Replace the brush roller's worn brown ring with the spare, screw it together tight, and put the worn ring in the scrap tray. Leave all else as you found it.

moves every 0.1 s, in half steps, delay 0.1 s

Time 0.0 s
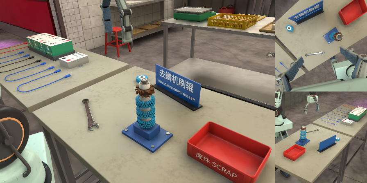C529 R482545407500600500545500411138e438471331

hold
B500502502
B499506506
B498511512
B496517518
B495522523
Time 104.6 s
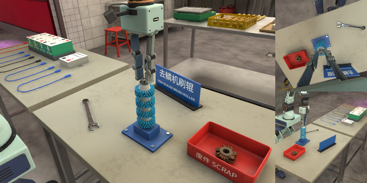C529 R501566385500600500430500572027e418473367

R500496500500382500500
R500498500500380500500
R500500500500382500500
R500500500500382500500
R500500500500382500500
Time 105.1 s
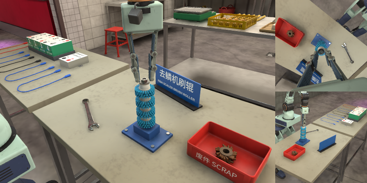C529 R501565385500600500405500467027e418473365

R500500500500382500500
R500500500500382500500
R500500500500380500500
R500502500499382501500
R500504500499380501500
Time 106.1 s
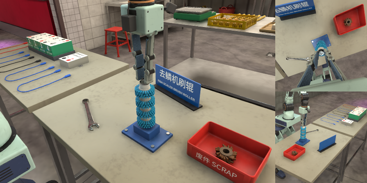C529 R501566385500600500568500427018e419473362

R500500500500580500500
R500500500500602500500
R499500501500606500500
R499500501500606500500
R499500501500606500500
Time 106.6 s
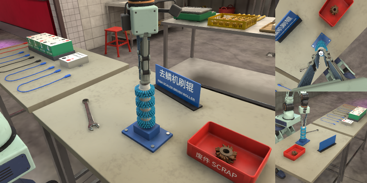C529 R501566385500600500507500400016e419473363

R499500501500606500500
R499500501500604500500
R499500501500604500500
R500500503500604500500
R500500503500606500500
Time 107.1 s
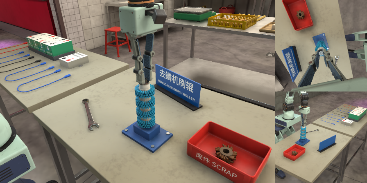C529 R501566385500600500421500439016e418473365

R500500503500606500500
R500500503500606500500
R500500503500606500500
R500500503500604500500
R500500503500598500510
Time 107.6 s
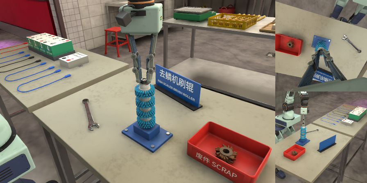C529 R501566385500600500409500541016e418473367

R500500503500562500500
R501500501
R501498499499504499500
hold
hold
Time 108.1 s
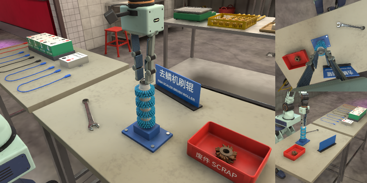C529 R501566385500600500430500572026e418474368

hold
R500498500501452501500
R500496500501404501500
R500496500500384500500
R500498500500384500500
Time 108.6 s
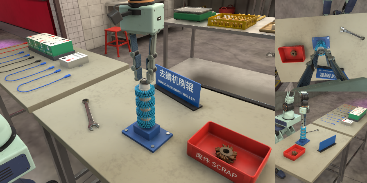C529 R501566385500600500406500534026e418473366

R500500500500384500500
R500500500500384500500
R500500500500384500500
R500500500500384500500
R500500500500384500500
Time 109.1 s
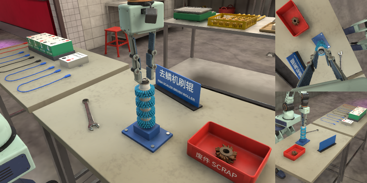C529 R501565385500600500426500433026e418473365

R500500500500384500500
R500500500500384500500
R500500500499384501500
R500500500499384501500
R500500500501384501500
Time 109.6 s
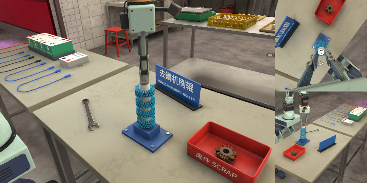C529 R501565385500600500514500401026e419473363

R500500500501384501500
R500500500500384500500
R500502500500384500500
R500500500500384500500
R500500500500384500500
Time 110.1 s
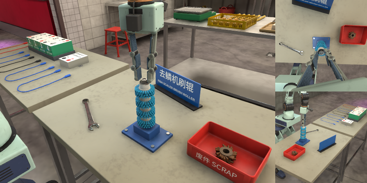C529 R501566385500600500594500465026e419473362

R500500500500386500500
R500502500500384500500
R500502500500384500500
R500504500500386500500
R500504500500390500474
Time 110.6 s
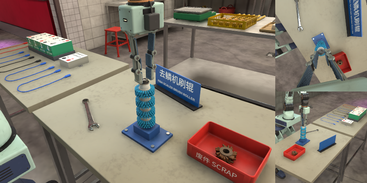C529 R501566385500600500575500566026e420473360

R500502500500426500500
R500500500500464500500
hold
hold
hold
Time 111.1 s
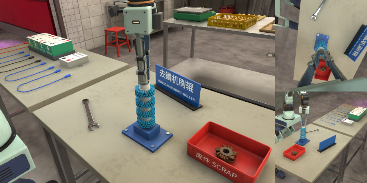C529 R501566385500600500527500596018e420473360

hold
hold
R501500501500546500500
R501500501500592500500
R501500501501612499500
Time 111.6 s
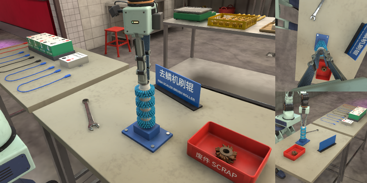C529 R501566385500600500539500592016e420473360

R501500501501614499500
R501500501500614500500
R501500501500614500500
R501500501500612500500
R501500501500612500500
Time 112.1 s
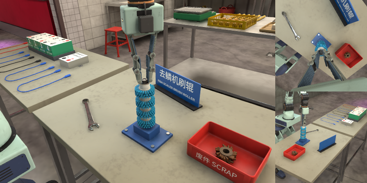C529 R501566385500600500600500502016e420473362

R501500501500612500500
R501500501500614500500
R501500501500612500500
R501500501500614500500
R501500501499612499500
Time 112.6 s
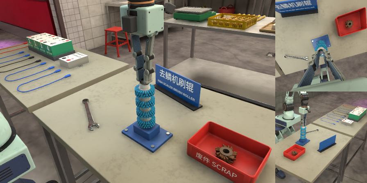C529 R501566385500600500552500415016e419473363

R501500501499612499500
R501500501500612500500
R501500501500610500500
R501500501500594500500
R501500501500576500500
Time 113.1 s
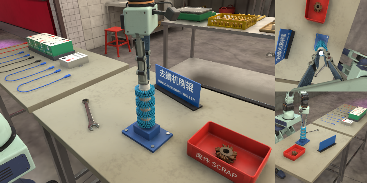C529 R501567385500600500454500411016e419473365

R501500501500564500500
R500500503500556500500
R500500503500552500500
R500500503499550499500
R500500500500490500500
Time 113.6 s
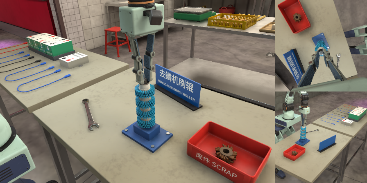C529 R501566385499600500415499448018e419473366

hold
hold
hold
hold
R500500500500500500510
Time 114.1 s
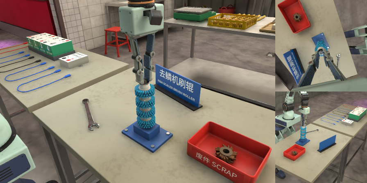C529 R501566385499600500420499440016e419473366

R500498500
R500488500500498497500
R500474500500490497500
R494462503500468500500
R486462509500448503518
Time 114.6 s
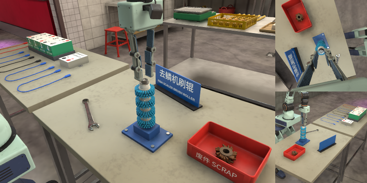C529 R501563385501600500424500435027e417473365

R471480519500436500500
R454508528500430500500
R437536537500418500500
R429554543500406500500
R425562544500400500500
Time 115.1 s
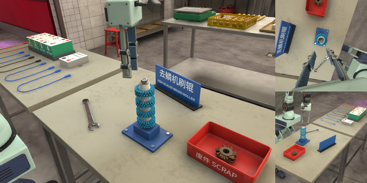C529 R489564392501600500481500402045e411471362

R427566544499398501500
R429570543500400503500
R429572543501400501500
R430570541501400501500
R430570541500398500500
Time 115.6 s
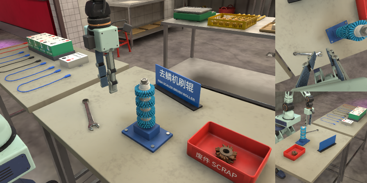C529 R469583404500600500569500427045e405470361

R430572541500398500500
R430570541501400501500
R436566538501408501500
R441560535501416501500
R457542525501438501500
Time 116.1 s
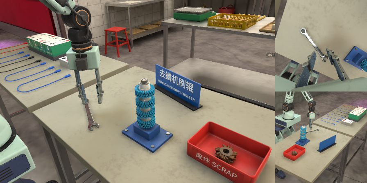C529 R451602414500600500599500510045e407471366

R473526516501460501500
R487514507500480500500
R496504502500494500500
hold
hold
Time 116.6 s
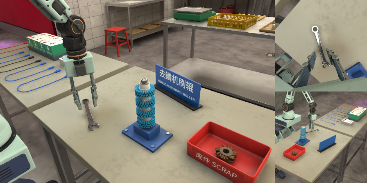C529 R446607417500600500593500536045e410472370

R500516503
R500534503500498500500
R500542500
R500536500
R500522500
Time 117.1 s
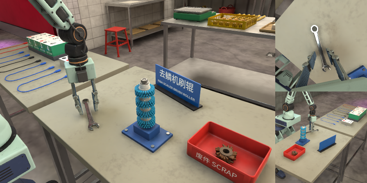C529 R446614418500600500593500537045e414474375

hold
hold
R500500500500500500460
R500500500500500500460
R500500500500500500460
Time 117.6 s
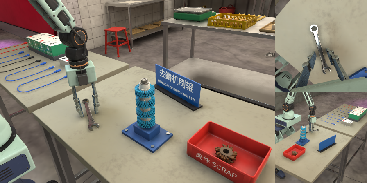C529 R446616418500600500593500537037e415475376

R500500500500500500463
hold
hold
hold
hold
R500482500
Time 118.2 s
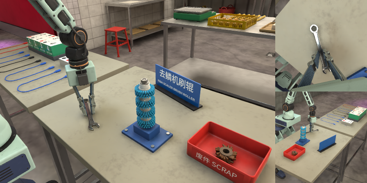C529 R446616418500600500593500537017e415475376

R503460500
R514432497500496500500
R527414495500494500500
R542406493500494500500
R554410490500494500500
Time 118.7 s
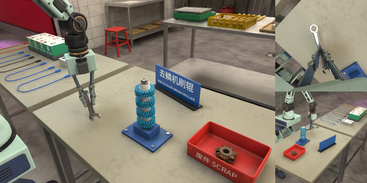C529 R450600417500600500592500539017e407471366

R561412489500494500500
R562414487500494500500
R568418487500494500500
R575424486500494500500
R577432486499494499500
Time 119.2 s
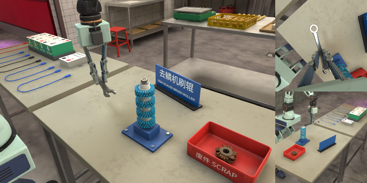C529 R467576414499600501589500545017e406470362

R576440487499496499500
R561456489500496500500
R541472492
R521486495
hold
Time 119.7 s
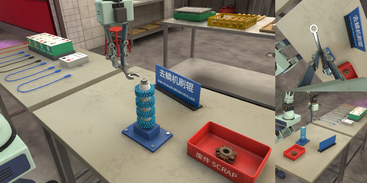C529 R482564411499600500588501548017e411472364

hold
hold
R511504503499506499500
R523508502499514499500
R525508497500514500500
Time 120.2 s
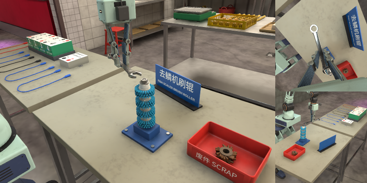C529 R484564411500600500589500547017e412472365

R521504487
R515502484
R514502486500502500500
R515500484
R512500484
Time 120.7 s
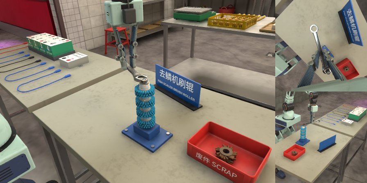C529 R489566408500600500592500540017e415473366

R507500490
hold
hold
hold
R503500503500502500500
R507500504500508500500
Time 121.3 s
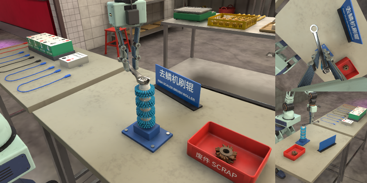C529 R491566406500600500592500540017e416473366

R510500504500512500500
R510498504501512499500
R514500505501516499500
R517500508501518499500
R500500500501496499500
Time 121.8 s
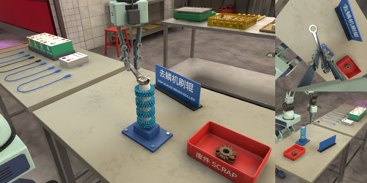C529 R492566406498600499595502531018e419474368

hold
R500500500
R501500501500500500500
hold
hold
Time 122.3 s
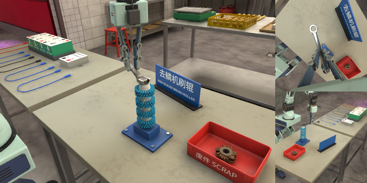C529 R492566406499600500594501535017e417473367

R493498510501498499500
R483498520
R470496535501498499500
R460496539
R448506528
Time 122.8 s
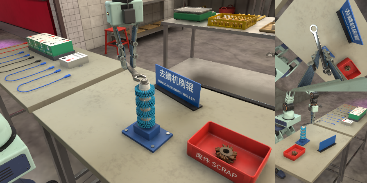C529 R486565412500600500593500536017e414472367

R434524517
R422542512
R418558510
R424572507
R429578507
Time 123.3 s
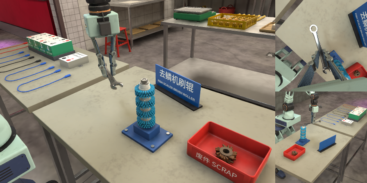C529 R467578416501600500593499536017e406471363

R432584507
R436584506
R439586506
R444584507
R456584505
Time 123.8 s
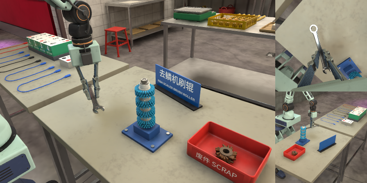C529 R450602417500600500593500536017e409472368

R473576502
R489556500
R497534500
R500514500
R500506500500500500515
